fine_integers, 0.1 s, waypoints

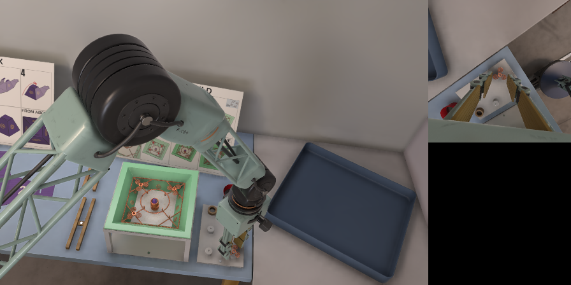R 489 -623 40, 0 0 -100, -74 67 0, 46. Camera -108 -509 1126, 68 -2 -73, 9 -99 10
48859,-62336,4030,-12774,28696,39,4632

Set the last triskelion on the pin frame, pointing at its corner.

48866,-62340,4089,-12768,28710,-36,4098
